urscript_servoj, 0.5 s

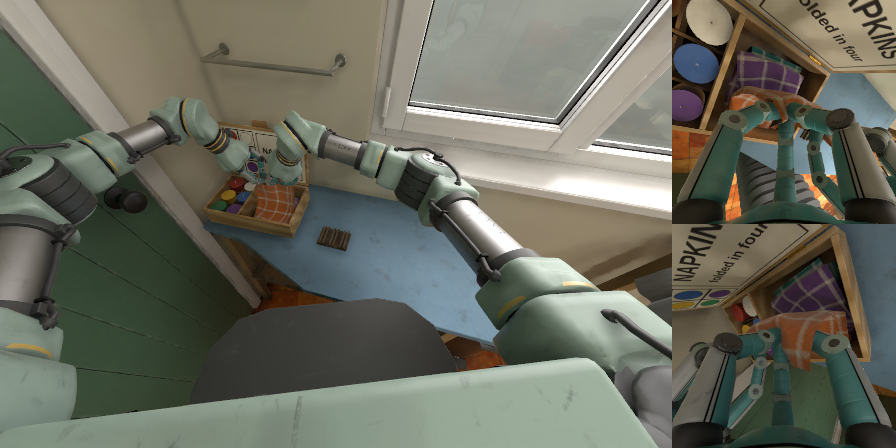R joints 77 3 -77 70 -144 80 32, 645 114 160, 41 34 -85, -87 -12 -47, 1, tips 0 -9 144, 7 5 144, -8 1 143. L joints 87 33 -92 65 -98 75 -41, 666 175 158, 19 -39 -90, 62 -66 42, 3, tips 0 11 145, 8 -4 145, -9 -2 145. Torso joints 370. Base. Head -6 52. Camera 103 -6 618, 61 -6 -79, -10 -100 0
servoj([1.3390, 0.0497, -1.3366, 1.2294, -2.5212, 1.4033, 0.5576]) # right
rq_move(253) # right
set_thumb([0.000, -0.009, 0.144]) # right
set_index([0.007, 0.005, 0.144]) # right
set_middle([-0.008, 0.001, 0.143]) # right
servoj([1.5175, 0.5688, -1.6022, 1.1314, -1.7069, 1.3145, -0.7129]) # left
rq_move(249) # left
set_thumb([0.000, 0.011, 0.145]) # left
set_index([0.008, -0.004, 0.145]) # left
set_middle([-0.009, -0.002, 0.145]) # left
set_torso([0.370])
set_base([0.000, 0.000, 0.0000])
set_head([-0.0998, 0.9017])

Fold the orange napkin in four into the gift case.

servoj([1.4274, 0.0667, -1.3099, 1.3485, -2.4252, 1.5307, 0.5517]) # right
rq_move(255) # right
set_thumb([0.000, 0.000, 0.138]) # right
set_index([-0.007, -0.004, 0.134]) # right
set_middle([0.007, -0.004, 0.134]) # right
servoj([1.6372, 0.6697, -1.6279, 1.3193, -1.7125, 1.4529, -0.6106]) # left
rq_move(255) # left
set_thumb([0.000, 0.007, 0.143]) # left
set_index([0.001, -0.001, 0.142]) # left
set_middle([-0.003, -0.001, 0.141]) # left
set_base([0.000, 0.000, 0.0003])
